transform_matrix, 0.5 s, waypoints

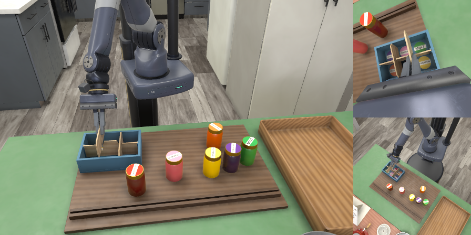R 404 -288 111, 55 -17 -82, -29 -96 1, 3. Base. Camera 1136 -314 662, -75 31 -58, 38 93 0
matrix: 0.783 -0.289 0.551 0.404 -0.232 -0.957 -0.172 -0.288 0.577 0.007 -0.817 0.111; gripper: 0.003
base: 0.000 0.000 0.000

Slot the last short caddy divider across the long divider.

matrix: 0.783 -0.289 0.551 0.404 -0.233 -0.957 -0.171 -0.288 0.577 0.006 -0.817 0.100; gripper: 0.000
